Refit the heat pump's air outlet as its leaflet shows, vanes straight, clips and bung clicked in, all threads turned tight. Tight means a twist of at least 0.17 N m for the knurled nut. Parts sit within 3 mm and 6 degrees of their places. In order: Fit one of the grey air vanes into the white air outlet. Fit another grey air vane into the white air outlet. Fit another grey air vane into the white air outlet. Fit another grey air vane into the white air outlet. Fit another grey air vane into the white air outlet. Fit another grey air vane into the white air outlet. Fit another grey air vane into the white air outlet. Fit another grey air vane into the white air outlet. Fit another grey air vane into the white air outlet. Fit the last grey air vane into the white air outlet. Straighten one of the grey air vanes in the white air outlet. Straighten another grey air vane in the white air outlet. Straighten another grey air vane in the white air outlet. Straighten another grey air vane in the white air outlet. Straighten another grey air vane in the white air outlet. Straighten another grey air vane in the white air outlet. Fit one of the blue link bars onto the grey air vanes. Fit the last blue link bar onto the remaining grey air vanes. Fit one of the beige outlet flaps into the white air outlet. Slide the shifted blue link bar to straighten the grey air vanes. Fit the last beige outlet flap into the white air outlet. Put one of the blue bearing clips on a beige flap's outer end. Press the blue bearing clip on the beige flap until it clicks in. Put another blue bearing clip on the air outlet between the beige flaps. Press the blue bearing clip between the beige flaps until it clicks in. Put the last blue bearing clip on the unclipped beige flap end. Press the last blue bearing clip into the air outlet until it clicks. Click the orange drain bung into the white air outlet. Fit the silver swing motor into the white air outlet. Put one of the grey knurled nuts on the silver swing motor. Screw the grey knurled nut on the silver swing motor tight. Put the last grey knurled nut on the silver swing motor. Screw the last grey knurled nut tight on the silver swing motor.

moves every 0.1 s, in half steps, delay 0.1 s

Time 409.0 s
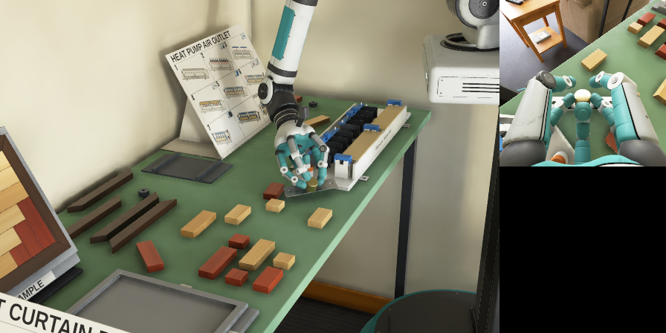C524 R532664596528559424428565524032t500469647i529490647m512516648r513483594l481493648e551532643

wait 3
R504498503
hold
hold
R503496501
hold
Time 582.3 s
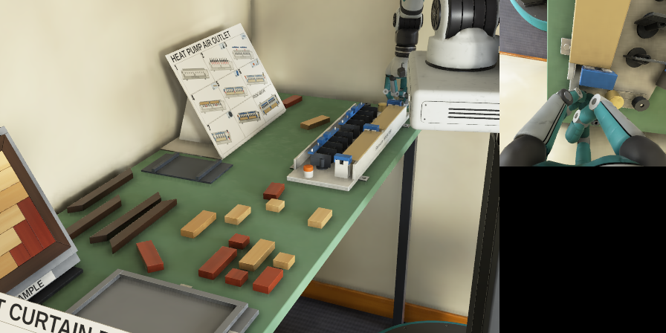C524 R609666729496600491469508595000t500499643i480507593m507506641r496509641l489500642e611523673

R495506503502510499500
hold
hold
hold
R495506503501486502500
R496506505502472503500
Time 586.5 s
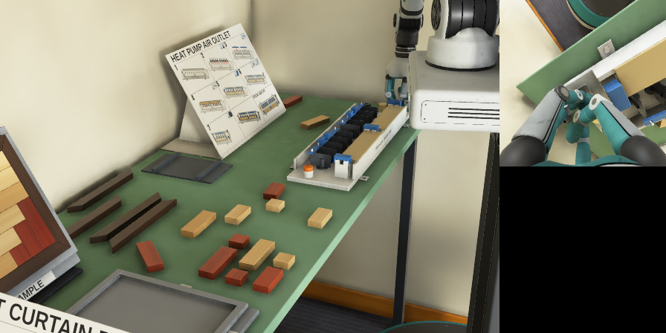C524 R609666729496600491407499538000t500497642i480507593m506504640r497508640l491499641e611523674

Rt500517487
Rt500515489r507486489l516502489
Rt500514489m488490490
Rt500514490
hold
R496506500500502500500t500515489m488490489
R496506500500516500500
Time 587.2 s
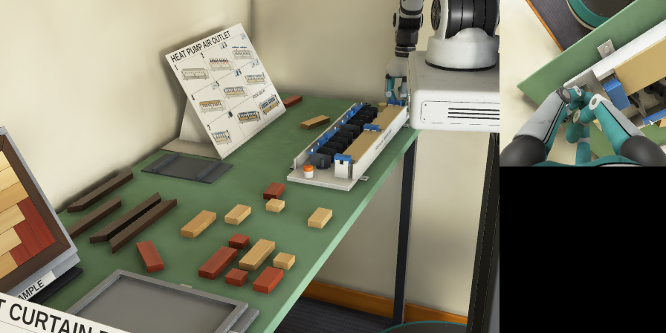C524 R609666729496600491407500538000t500496644i480507593m507503640r497508640l490499641e611523673

R496506500499532498500t500516488
R496506500498548497500t500520485
R496506500499560494500t500518486
R496506500499564494500t500525480
R496506500497564495500t500526479
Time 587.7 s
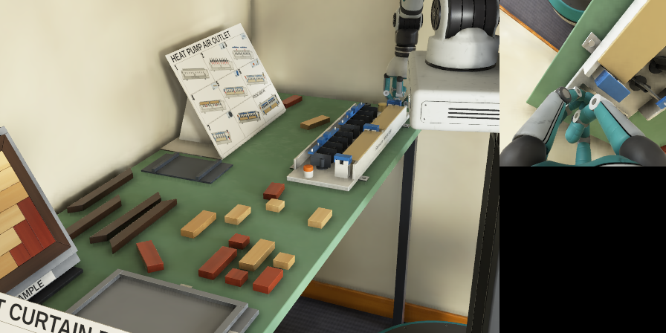C524 R609666730496600492429503570000t500496643i480507593m507503639r497508640l490500641e611523673

R496506500497562495500t500526480
R496506500498554497500t500524482m488490489
R494506501501542497500t500527479m488490489
R497506502501532497500
R497506502499520498500m488490489
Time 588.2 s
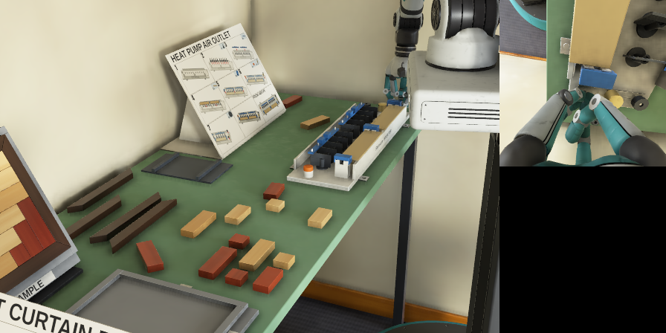C524 R609666729496600492469507595000t500499644i480507593m508504640r498509641l490501641e611522673

R495508503500510500500t500526479m488490490
R495508503500504500500
Rt500526478r506485489
hold
hold
R497508502501486502500
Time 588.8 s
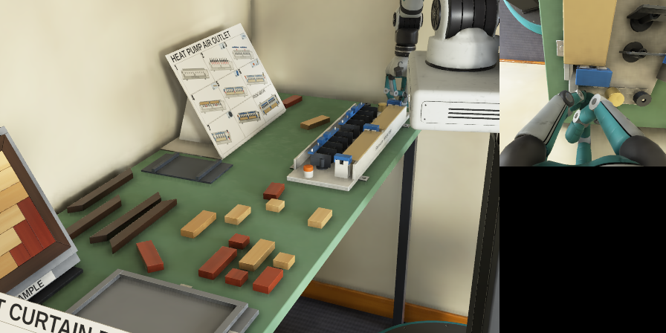C524 R609666729496600491475508597000t500500644i480507593m508505641r498510641l490502641e611522673

R497508502502472503500
R495508503502478503500
hold
hold
Rt500505498m500505504r494501504l498494504
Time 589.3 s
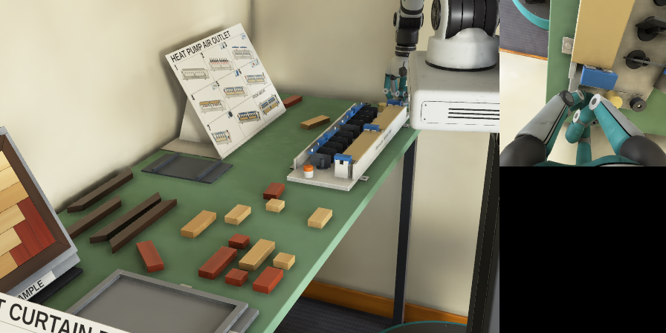C524 R609666729496600491462507592000t500500644i480507593m508505641r498510641l490502641e611522673

Rt500479508m505513506r489508506l489491506
Rt500484504
Rt500484504
Rt500484503
R501502497t500484502m503506502r499501500
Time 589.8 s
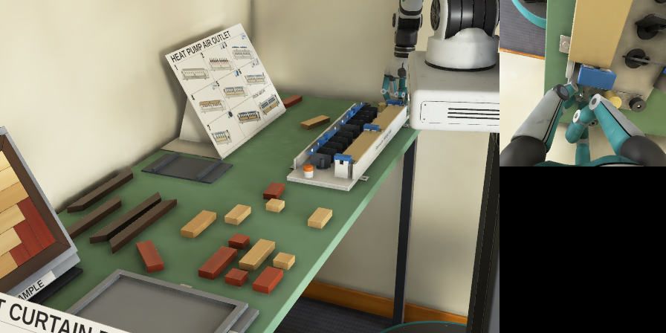C524 R608667730495600491462506592021t500484649i480507593m511514645r488517647l480493647e611523674

Rt500488501m505509503
Rt500494501m507512504
Rm508514505
Rm508515505
Rm508515505
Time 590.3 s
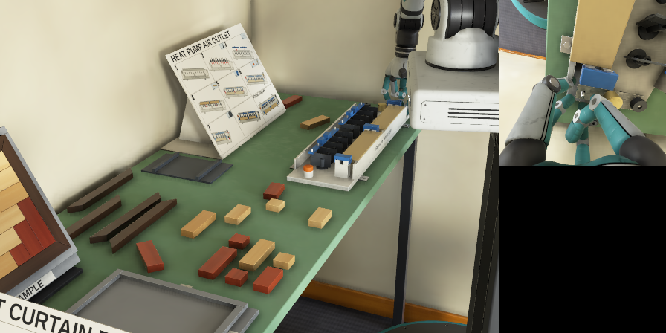C524 R609667730495600492462506592034t500469652i480507593m513517646r487518647l479493647e611523674

hold
R496502500501498497500m508512504
R496502500501488497500m508510504
R496500500500474500500m507509503
R496498500502450503500m508506503
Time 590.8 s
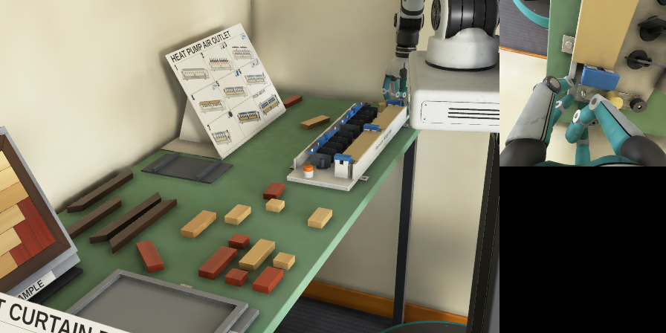C524 R609666729496600492459505591036t500469652i480507593m512520647r487518647l479493647e611523673

R496498500503428505500m510503502
R495502498503422505500m512499501
R496504497503426505500m508497500
R499502498502444503500t500503499m498496498
R501500497501464502500t500506497m492498498
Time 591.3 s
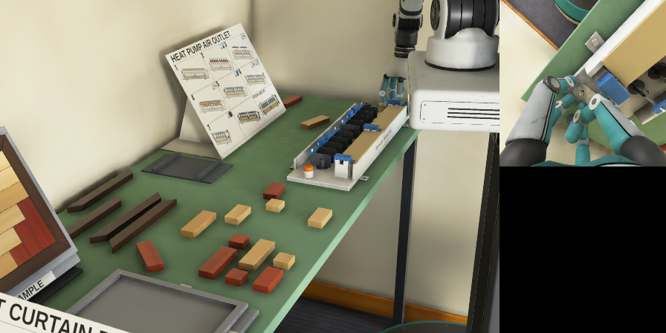C524 R608667730495600492415500553040t500469652i480507593m522520649r487518647l479493647e611523674

R501500497501482502500t500507496m492499499
Rm495499499
Rt500503498
R499498498m498500500
Rt500510499m494493500r505493500l508503500
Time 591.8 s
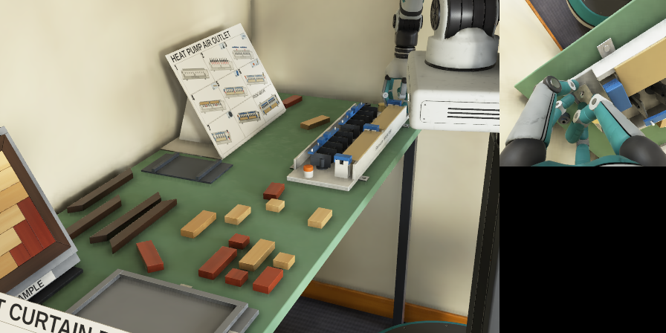C524 R608667730495600492407499538030t500477647i480507593m514518647r487518647l479493647e611523674

Rt500523491m490488493r509487493l516505492
Rt500525489m489485490r511485490l517506490
Rt500525485m490486489r510486489l517506489
Rt500524484m490487488r510487488l516506488
Rt500524482m490488487l515505488
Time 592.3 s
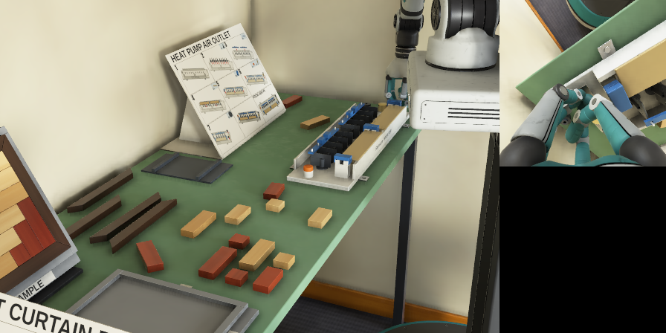C524 R609667729495600492407499538000t500497642i480507593m505505640r496508641l492500641e611523673

Rt500524480m490488488r508486488l516503488
Rt500519484m490489489
Rt500516488r508486489l516503489
Rt500514489m489490490
Rm489490490
Rt500514490
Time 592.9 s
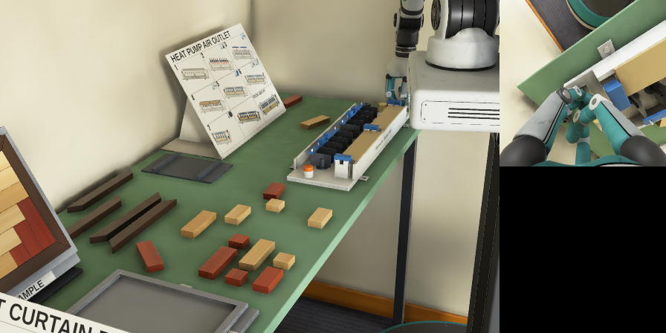C524 R609666729496600492407499538000t500496643i480507593m506504639r496509641l490499641e611523673

Rt500515489
R496504500500502500500
R496506500499514498500
R496506500499532498500
R496504500498548497500t500515488
R496506500499560494500t500516488
R496506500499566494500t500517487
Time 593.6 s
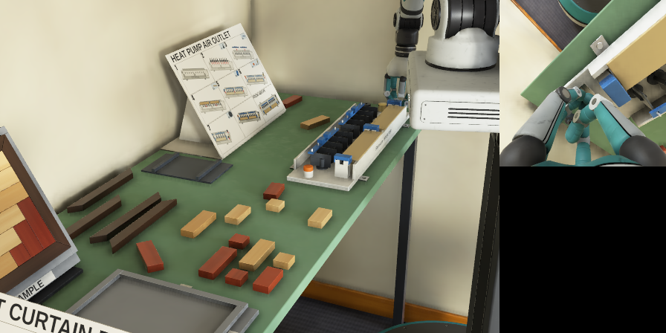C524 R609666730496600491417501556000t500496643i480507593m507504639r496509641l490499641e611523673

R496504500497566495500
R496504500497560495500t500515489m489490490
R496504500498554497500
R497504499499544498500
R497504499501532497500
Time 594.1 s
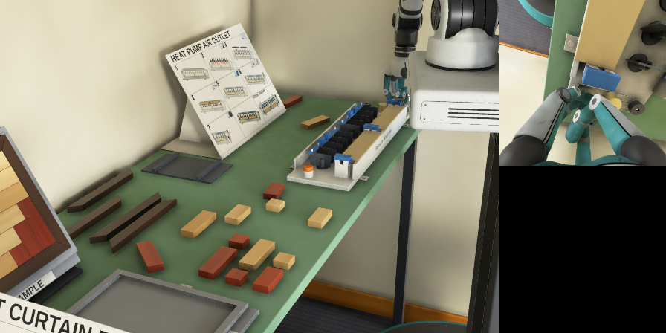C524 R609666730496600491464507593000t500496643i480507593m507503639r497508641l490499641e611523674

R497504499501520497500
R497504499499510498500
hold
hold
Rt500515489
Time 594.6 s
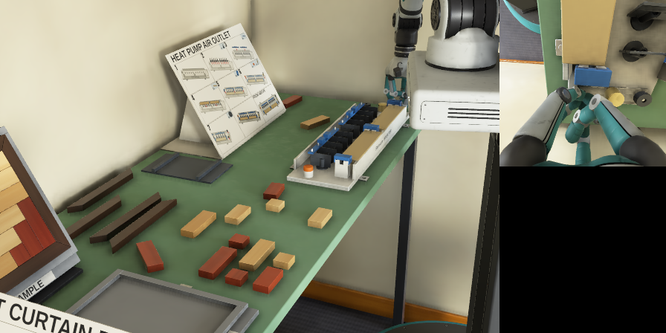C524 R609666729496600491475508597000t500496643i480507593m507503639r497509641l490499641e611523674

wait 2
R497506499501486502500t500516488
R497506499502472503500t500516487
R497504499502478503500
Rt500516487
Rt500516489
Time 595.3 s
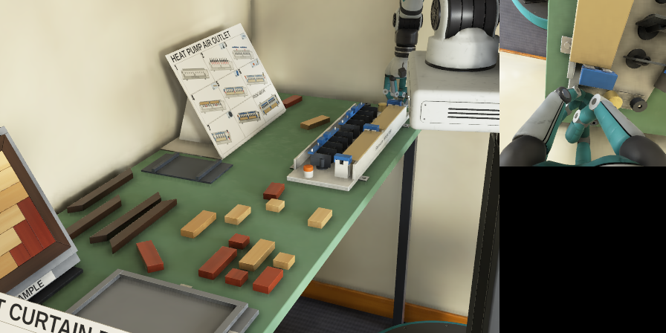C524 R609666729496600491462506592000t500496643i480507593m507503639r497509641l490499641e611523673

Rt500516489
Rt500500499m500506505r496502504l498497504
Rt500485504m506515508r490510506l488494506
Rt500484504m506514507
Rt500484503l492496502
Rm504507502
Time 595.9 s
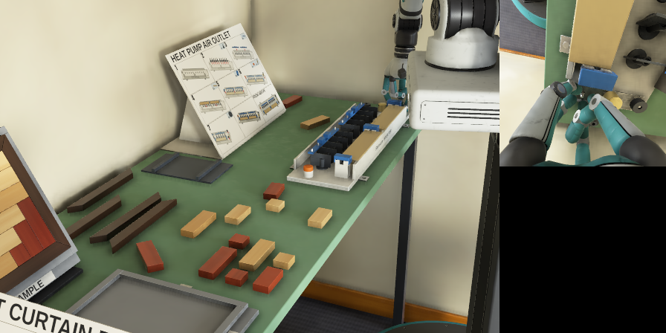C524 R608667730496600491462506592020t500482647i480507593m510513645r488517647l481494647e611523674

R499500498t500498498m506511503r499501500
Rt500500499m507511503
Rm508512503
Rm509513504
Rm509512504
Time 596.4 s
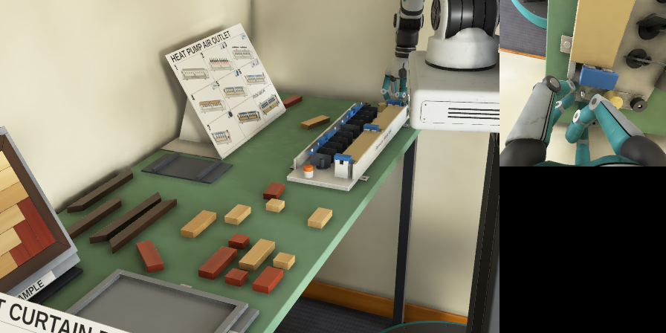C524 R609667730495600492462506592029t500478647i480507593m512519646r487518647l479493647e611523674

Rm510511505
Rm509509505
Rm509507504
R496502500m508506504
R496500500499496498500m508504504
R496496500499488498500m507504503
R495490498501466502500m506503502
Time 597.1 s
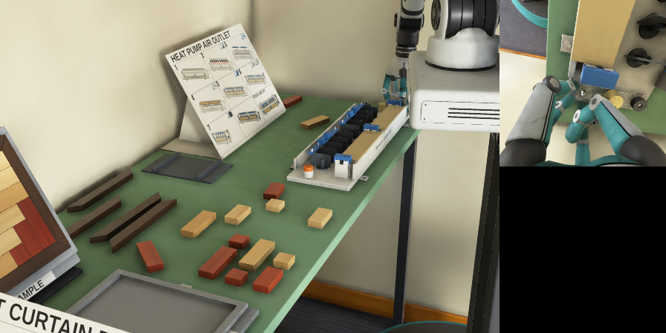C524 R609666730495600492461506592029t500478647i480507593m514519648r487518647l479493647e611523673

R497482499502450503500m506502500
R501472506502456503500m503502499
R508464514501472502500m497499498
R509464516500486500500m495498498
R508470514
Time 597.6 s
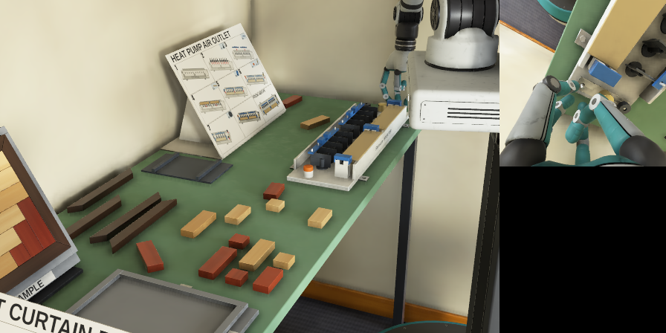C524 R609660732496600491433504575031t500478647i480507593m517520647r487518647l479493647e611520671

R505482509
hold
hold
hold
hold
R499500498500504500500t500499500i511496528l499500500
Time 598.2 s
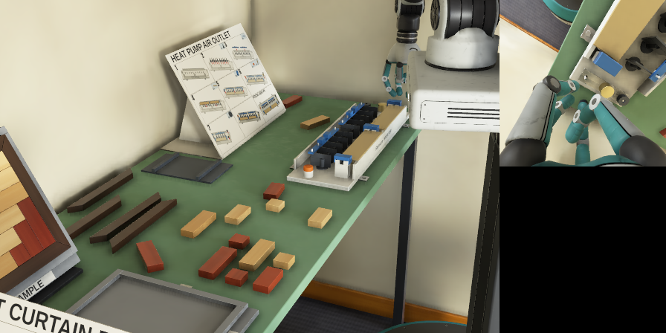C524 R610657734496600491433504574029t500478647i480507593m514518646r487518647l479493647e612519671

R499500498502508499500i534489549
R500500500502512499500i539487547
R500500500502516499500i532489527
R501500502503522498500i518494510
R499500503503526496500
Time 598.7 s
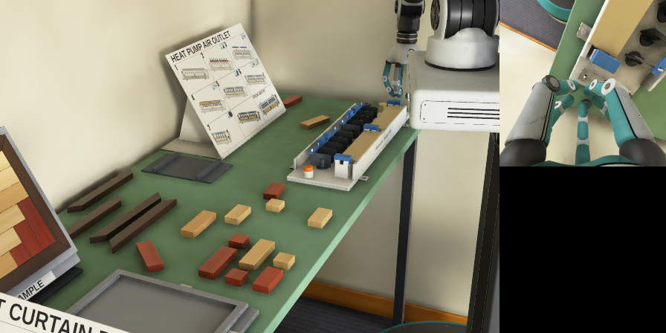C524 R610658734496600493441503581030t500477647i517495644m514518646r487518647l478493647e612519671

R499500503503528496500i503499502
R499502503504530495500
R498502501505530497500
R498502501505530497500
R501502502503528496500
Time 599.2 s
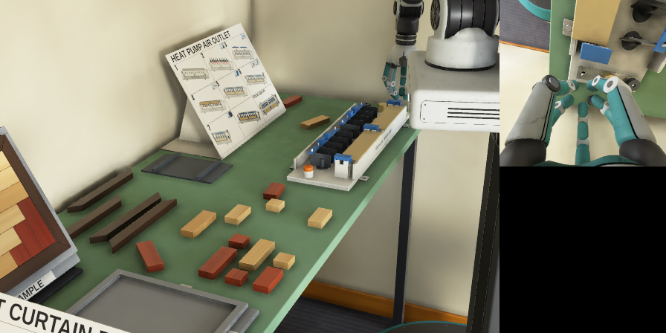C524 R610658735498600498468502595030t500477647i522493647m514518646r487518647l478493647e611518670

R499500503503526496500
R498500501503524498500
R500500500503520498500
R500500500502514499500
R500500500502508499500
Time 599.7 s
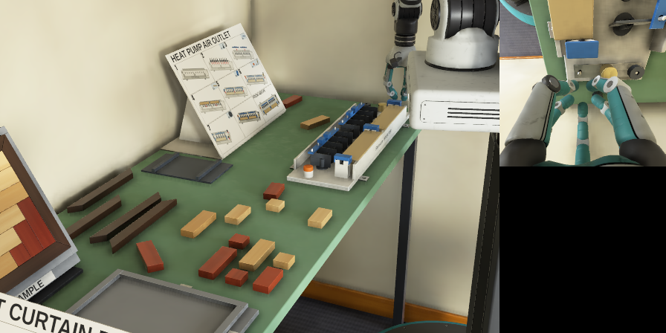C524 R610659736500600500488500599030t500477647i522493647m514518646r487518647l478493647e610518670

R499500498500504500500
R499498498
hold
hold
R497512502t500502500i498501500m499499500r501498500l502500500
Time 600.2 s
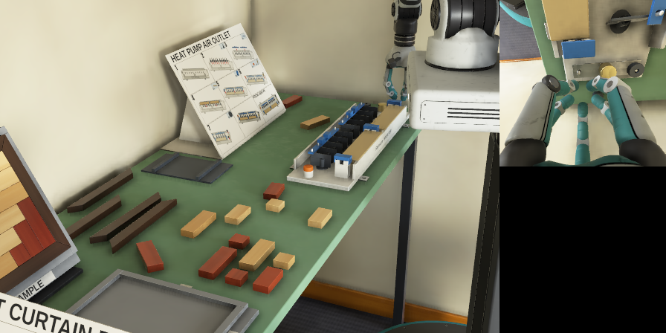C524 R610659736500600500490500599030t500477647i522493647m514518646r487518647l478493647e610519670

R491522505t500505500i495502500m497496500r503495500l506502500
R493516504t500509500i491503500m495494500l509503500
Rt500505500i494502500m495494500r504495500l506502500
R501498497t500505500i494502500r504495500l506502500
Rt500501499i498501499m499499499r501498499l502501499
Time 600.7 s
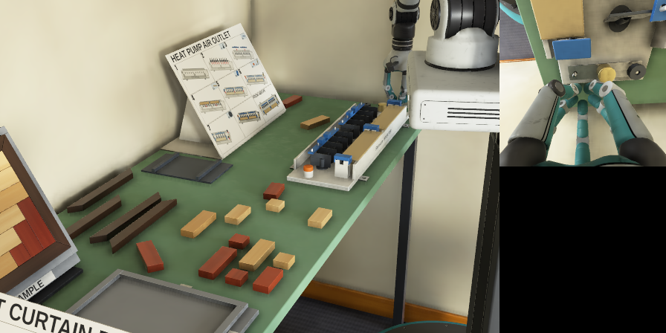C524 R609662737500600500489500599016t500484647i515495647m509513647r490513647l485495647e610521672

Rt500508496i489503494m494492495r506492494l511503494
R498500501t500501500i498500499m499499500r501498499l502500499
R491508505t500502499i496501498m498497498r503497498l504501498
R485516506m499499499r502498499
R491518496t500502499m499498498r502497498
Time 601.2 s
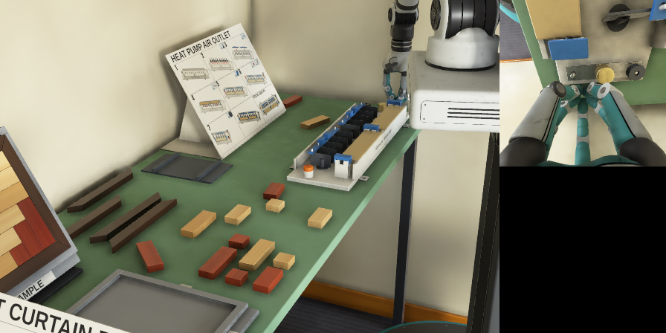C524 R607664738500600500489500599008t500487645i510497645m507510645r493509645l490496645e609523674

R501514486m499498499r502497499
R514508483i497501499
R524502489
R526498490
R523498485
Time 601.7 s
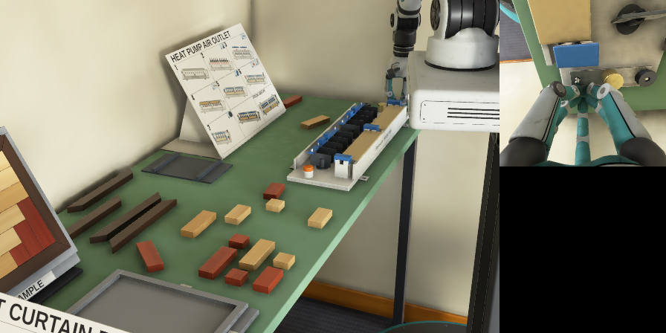C524 R611666736500600500489500599008t500487646i510497646m507510645r494509646l490496645e611523674

R520498478
R518498474
R512498473
R507498471
R508492477
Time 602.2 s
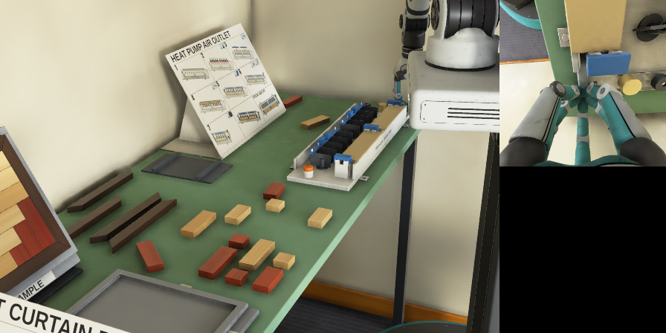C524 R615667730500600500489500599008t500487646i510497646m507510645r494509646l490496645e613520672

R510484490
R504482511
R493482532
R475488541
R462496539
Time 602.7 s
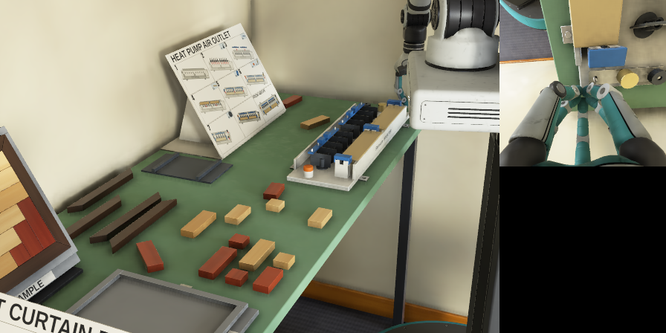C524 R614663734500600500489500599008t500487646i510497646m507510645r494509646l490496645e613520671

R458506531
R462512519
R479516500
R499514487
R515508485
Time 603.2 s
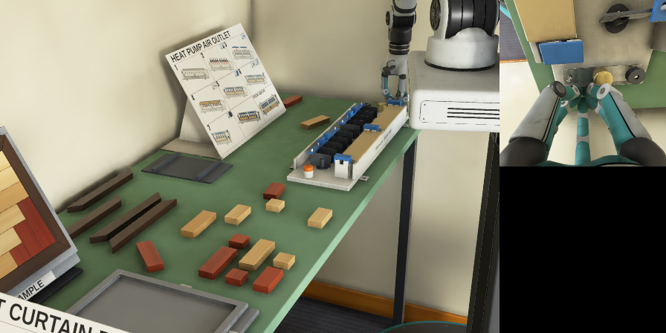C524 R607666738500600500489501599008t500487646i510497646m507510645r494509646l490496645e609523674

R524502489
R525498488
R525498484
R521498479
R518498474
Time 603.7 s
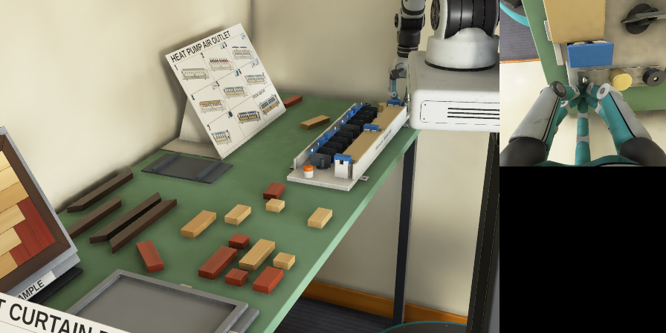C524 R613667733500600500489500599008t500487646i510497646m507510645r494509646l490496645e612522673

R512498473
R507498471
R508492477
R510484490
R503480510
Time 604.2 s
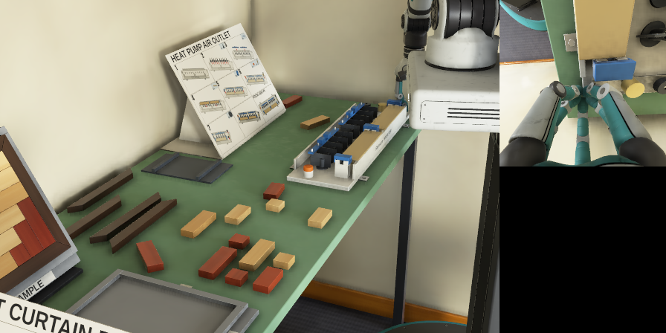C524 R616665728500600500489500599008t500487646i510497646m507510645r494509646l490496645e614518670

R492482530
R475488541
R463496541
R459506532
R462514519
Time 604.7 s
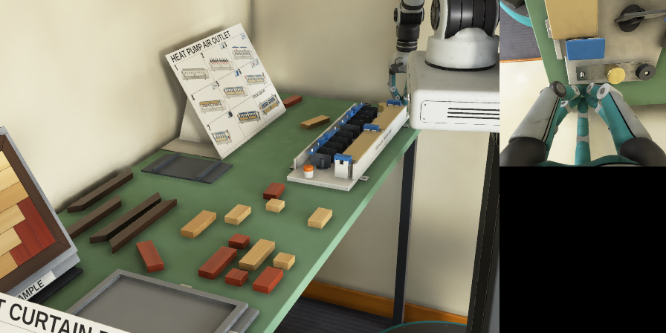C524 R610663737500600500489500599008t500487646i510497646m507510645r494509646l490496645e610522673

R479516500
R499512487
R515506485
R524502489
R525500488
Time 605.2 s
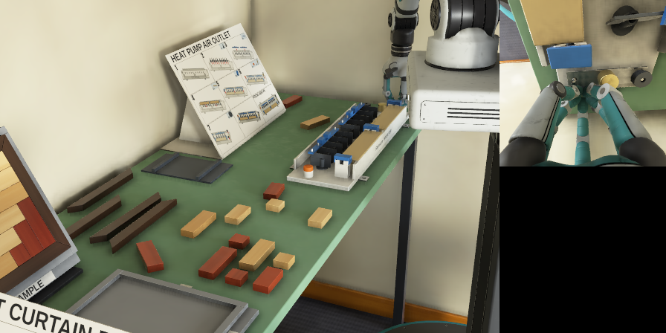C524 R609666736500600500489500599008t500487646i510497646m507510645r494509646l490496645e609523674

R525498484
R521498479
R518498474
R511498471
R507496471
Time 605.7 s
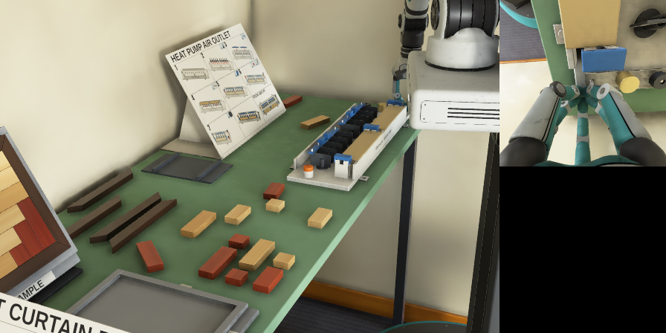C524 R615666731500600500489500599008t500487646i510497646m507510645r494509646l490496645e613520672

R506492478
R509484488
R502478499
R492474511
R490480510
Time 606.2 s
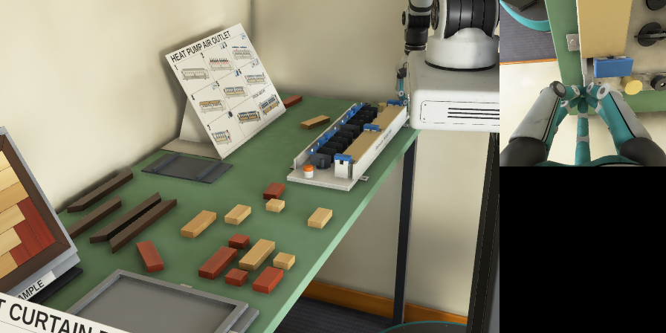C524 R616663728500600500489500599008t500487646i510497646m507510645r494509646l490496645e614518670

hold
hold
hold
R486492503
R472486507500498500500
R471490509502484499500
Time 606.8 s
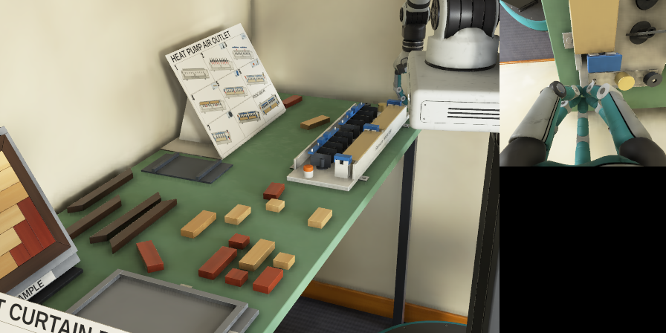C524 R614661730500600500490500599008t500487646i510497646m507510645r494509646l490496645e612517669

R480500509500474500500
R490502506500480500500
hold
hold
hold
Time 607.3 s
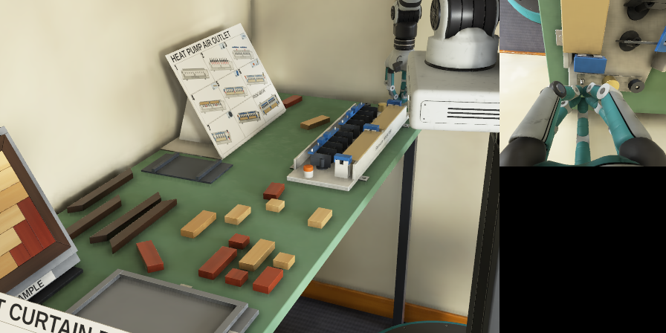C524 R609660732500600500476500597008t500487646i510497646m507510645r494509646l490496645e610517669

hold
R500490500
R500478500
R501456497
R501440497
R499446498
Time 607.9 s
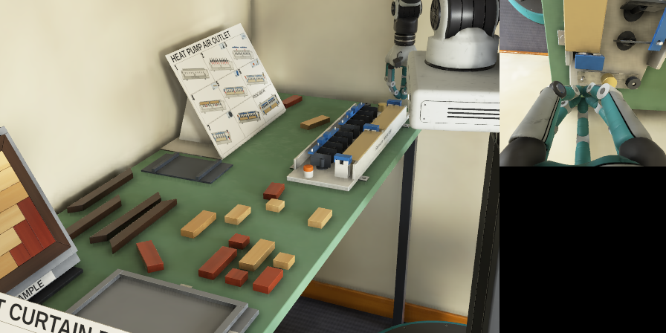C524 R609656732500600500476500597008t500487646i510497646m507510645r494509646l490496645e610514667

R499464498
R499482498
hold
hold
Rt500496501i508497500m493491496r495507500l495499501
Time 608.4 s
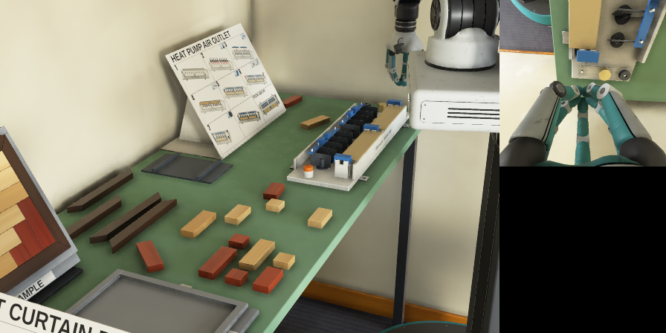C524 R609647732500600500476500597008t500487646i510497646m507510645r494509646l490496645e610510663

R501498497m490486488
Rt500497501i509498500m490486488r495507500
Ri511497501m490487487r494508501
Rm491488486
Rm492489485
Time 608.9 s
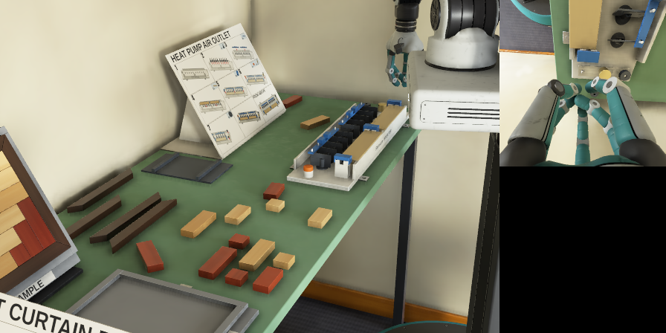C524 R609647732500600500476500597015t500483647i521493646m496494632r487518646l485495647e610510663

Rm494491487
Rm496495489r499501500
Rm498497491
Rm499498492
Rm499499493
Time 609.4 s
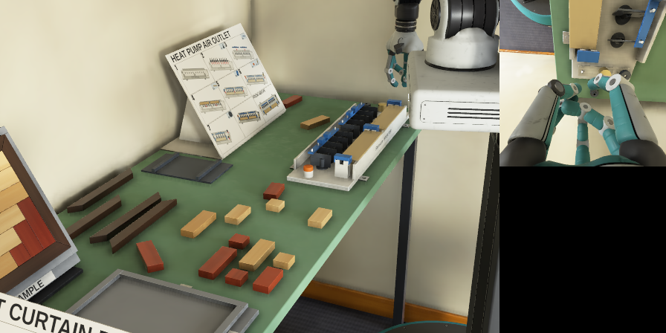C524 R609647732500600500476500597027t500483647i525492646m488483612r484521646l485495646e610510663

Rm499499493
R499498498500498500500m499500493
R500498500502494499500m500500493
R498498501503486498500m500500493
R496498505509466495500m501500493
